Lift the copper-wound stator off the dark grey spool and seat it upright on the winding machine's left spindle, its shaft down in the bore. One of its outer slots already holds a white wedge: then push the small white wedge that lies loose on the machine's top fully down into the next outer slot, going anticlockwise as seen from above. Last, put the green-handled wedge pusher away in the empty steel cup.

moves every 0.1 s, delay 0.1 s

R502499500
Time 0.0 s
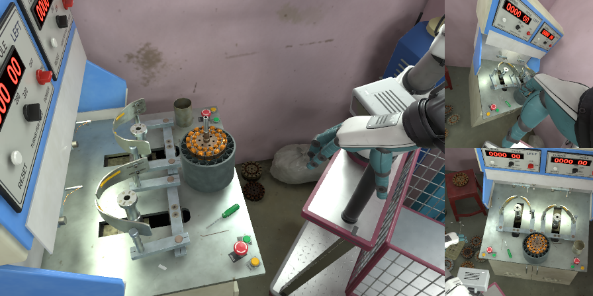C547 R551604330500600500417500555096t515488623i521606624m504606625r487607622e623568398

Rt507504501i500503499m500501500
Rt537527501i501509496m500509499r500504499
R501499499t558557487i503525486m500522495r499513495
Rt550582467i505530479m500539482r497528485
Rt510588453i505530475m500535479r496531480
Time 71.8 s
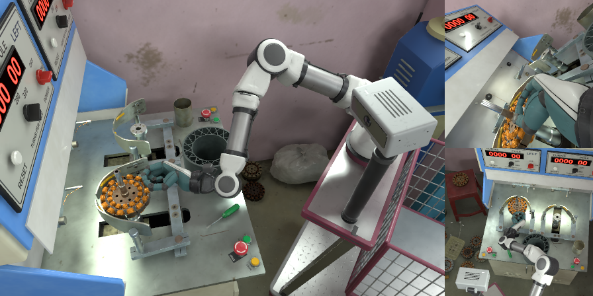C547 R445675379412501453453510588000t518539606i520550607m507544566r490541559e533625453

R497498498
R498498499t500505498i500496498
Rt500504498m500501499r500501499
Rt500503499i500497499
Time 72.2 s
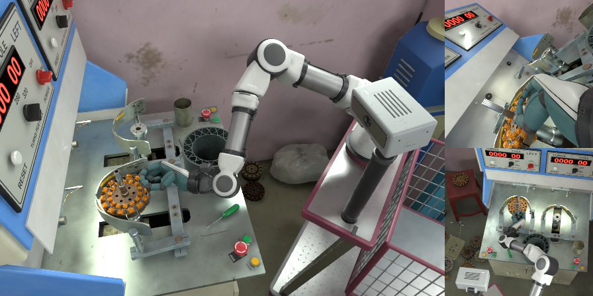C547 R443674379412501453453511588000t518539606i519550607m507544566r490541559e533625453

Rm499500500
Rr500500501
R502500500
R503501500i501497498m500500501
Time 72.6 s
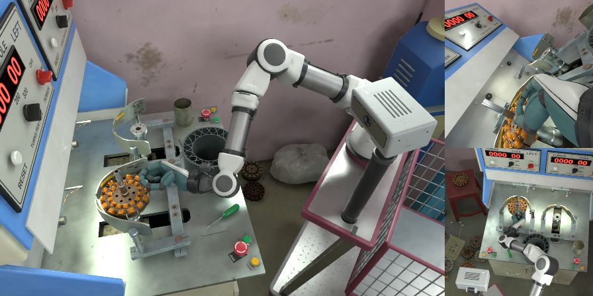C547 R443674379412500453453511588000t518539607i519550608m506544566r490542559e533625453

R503502500
R502503500t500504498
R502503500i500496497m500500499r500500499
R502503500t500505497i500495497r500500498
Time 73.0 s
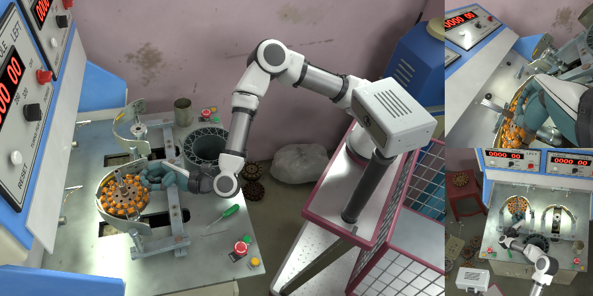C547 R444675379412500453453510588000t518539607i520550608m506544567r490542559e533625453

Rt501506497m500501498
Ri501494496m500501498r500501498
Rt500507496m500501498
Rt500507496m500500498
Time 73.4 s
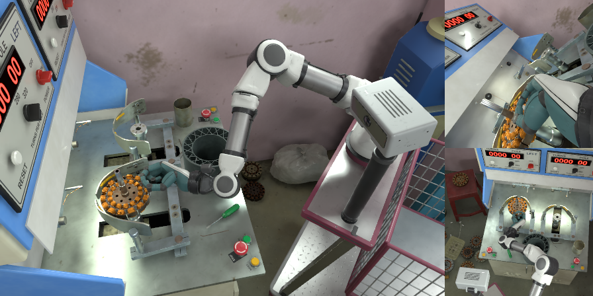C547 R444675379412500453453510588000t518539606i520550607m506545564r490543557e533625453

Rr500500499
hold
R503503499
hold
R503503499
R503503500
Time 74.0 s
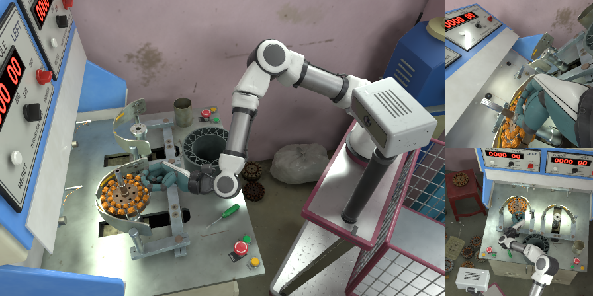C547 R444675379412500453453510588000t518539606i520550607m506545563r490543556e533625453

R503503499
R503503499
hold
R502502500500500500500
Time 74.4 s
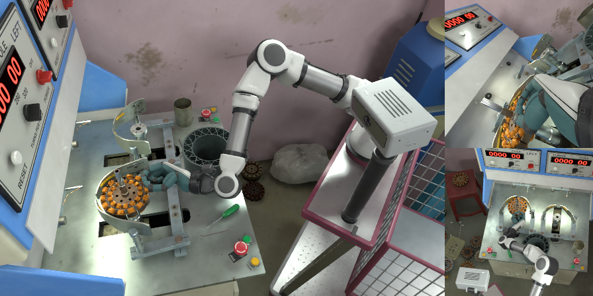C547 R444676379412501453453510588000t518539606i520550607m506545563r490543556e533625453

hold
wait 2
R501501500
R501502500
R501503500
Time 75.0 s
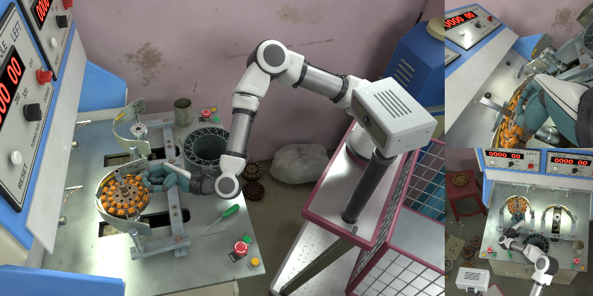C547 R445676379412501453453510588000t518539606i520550607m506545563r490543556e533626452

R501504500
R501504500
hold
hold
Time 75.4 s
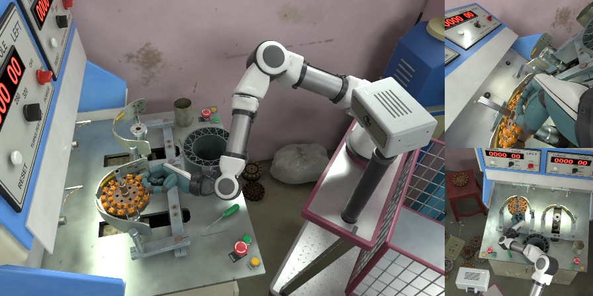C547 R445677379412501453453510588000t518539606i520550607m506545563r490543556e532626452

R501496500
R503490501t501509495i501493495m500500501r500500501
R512482505t500503498i500500498m500500502r500499503
R522477510t500492500i499513500m500498507r500499505
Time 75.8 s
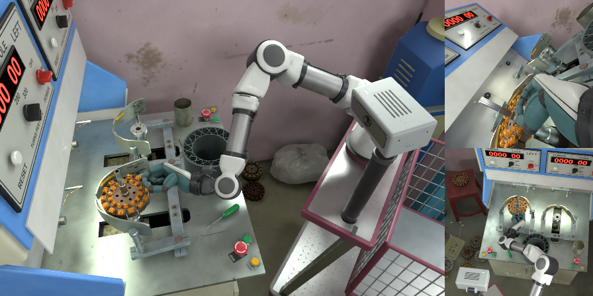C547 R445675379412501453453510588000t517540606i520550607m506545563r490543556e534623454

R528474513t499484502i497521501m500499507r500500507
R528476513t499484501i497519501m500500506r500499506
R522482509t500489500m500500506r500499505
R514488506t500495499m500500504r500498503
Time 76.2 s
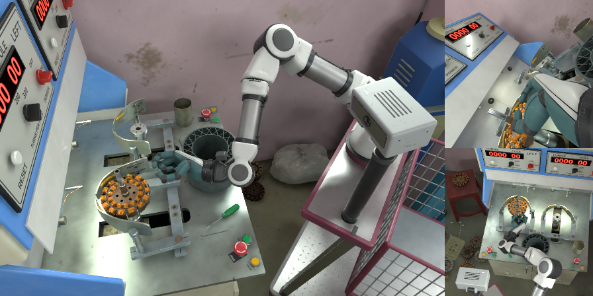C547 R456666384412501452453510588017t517525607i517570608m506544571r490542564e540613459

R507494502
Re500501504
hold
hold
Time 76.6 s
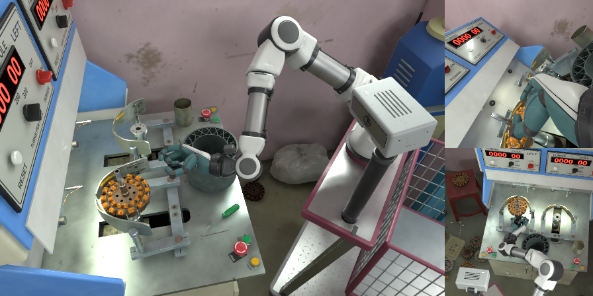C547 R458664385412501453453510588021t517522606i517572608m506544574r490540566e540613460

R501498499
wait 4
Rt500499502i500501502m500500501
Rt501495509i500508511m499501512
Rt502483517i501521517m499509532
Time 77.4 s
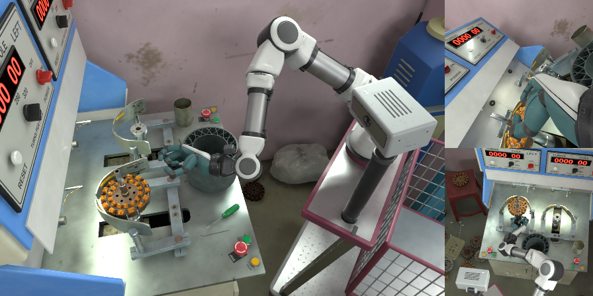C547 R458664385412501453453510588023t517520609i516574612m506543577r490540566e540613460

Rt500473515i505528513m499537546
Rt499472507i507523505m501559537
Ri503509501m501545519
Rt498492499i503504499m501528502
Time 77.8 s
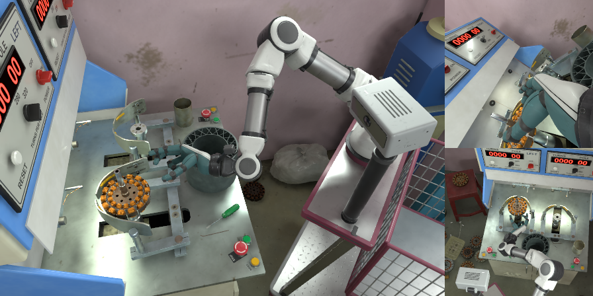C547 R458664385412501453453510588094t517490624i522604625m506595626r490540566e540613460

Rm500512499
hold
Rm500503500
R502498498501500500500t499511501i500484501m500488500
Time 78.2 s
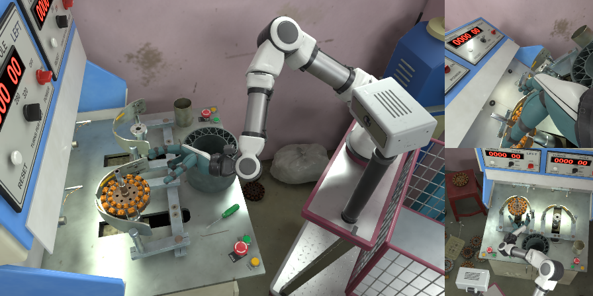C547 R458664385412501453453510588096t516488623i524606624m506606625r490540566e540613460

R504498497502500499500t499516501m500488500
R508496496504500496500t500515501i500486501m500489500
R512495495507500494500t500512500i500488500m500488500
R516494492509501492500t500513500i500488500m500488500
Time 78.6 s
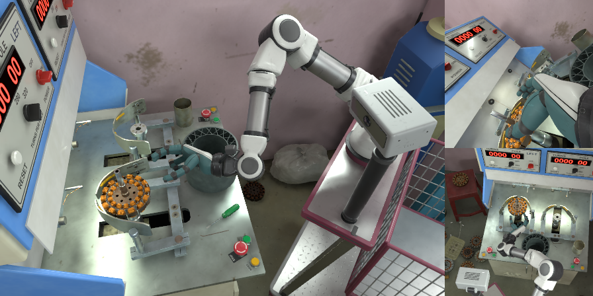C547 R461663384412508453453508588069t515505624i524587626m506592626r490540566e542609459

R520494490512501489500t500513500i500489500m500488500
R523494490513500488500t500511500m500488500
R525495490514499487500t500508500i500495500m500489500
R526497490514499487500t500502500i500495500m500495500e514480493
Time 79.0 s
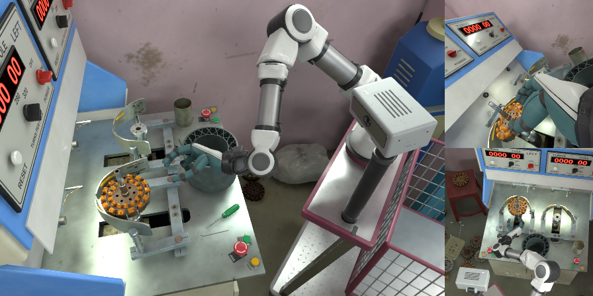C547 R471663380416533457454498589040t515520624i524575626m506574626r490540566e548600455

R527499491513499486500t500502500m500497500
R526500493513498486500t501507499i500495499m500496499r500500499
R525502494513497486500t500501500i500499500m500499500r499500500
R525504495512497486500i500501500r499500500
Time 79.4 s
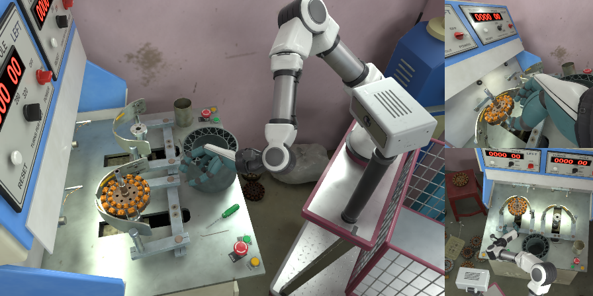C547 R481664377425554462450492586032t515524624i524570625m506571625r490540566e554592452

R525506496512497486500r500500501
R525507497512497486500t500499500r501500500e507493498
R524508497511496486500
R523511499511496485500
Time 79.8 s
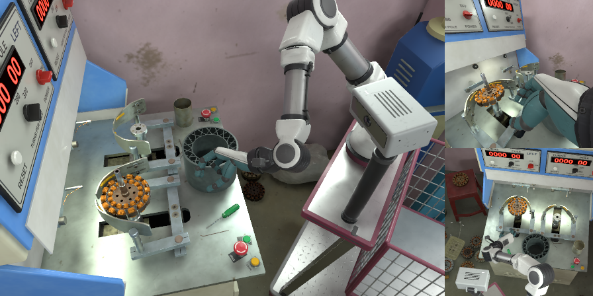C547 R491669376439573470445489582036t515521624i524572625m506572625r490540566e557589451

R522513500511497485500
R521515501511497485500
R520517502510497484500e495505499
R519520503510497484500e491508500
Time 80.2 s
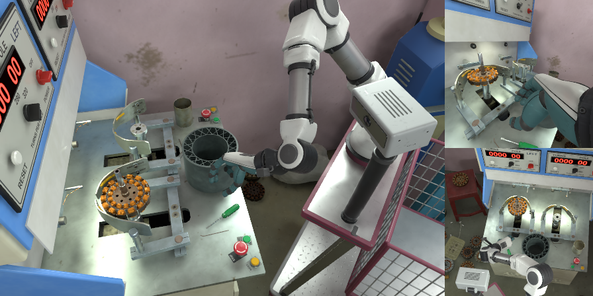C547 R502677377461590481438490577036t515521624i524572625m506572625r490540566e557589449

R516522505509498484500
R514525507509499484500
R511529509509500483500
R507535511508501483500e480523498
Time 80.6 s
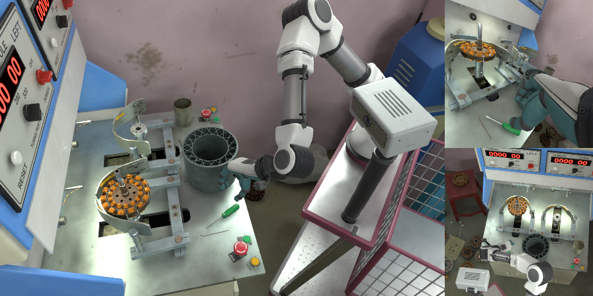C547 R507687380481598491435494576036t515521624i524572625m506572625r490540566e552594448

R503540514508503484500e476528499
R500540513506503488500e477529498
R500538508504502492500
R501529503
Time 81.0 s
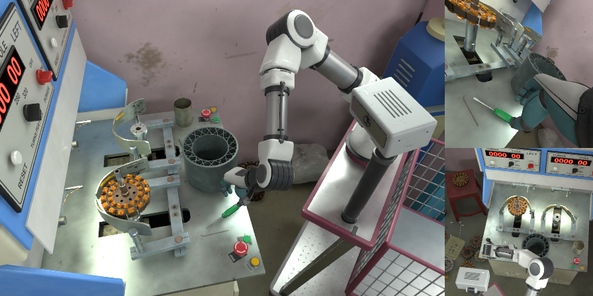C547 R508706386500600500437500578036t515521624i524572625m506573625r490540566e543605447

R501520502500501499500
R501510501
hold
hold
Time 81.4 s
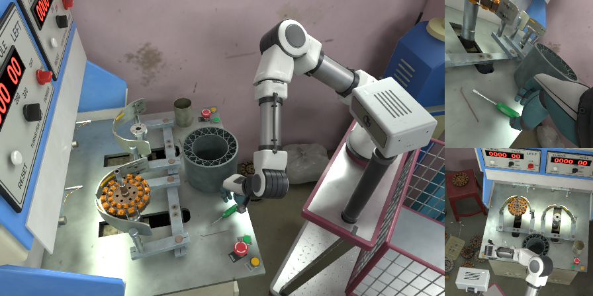C547 R508710386500600500438500578036t515521624i524572625m506573625r490540566e541608446

hold
R501502499t500503500i500499500m500498500
R501507499t500508499i500496500m500496499r500500498
R501510500501500500500t500503500i500498500m500498500r499500500
R501511500t500499500r500500501
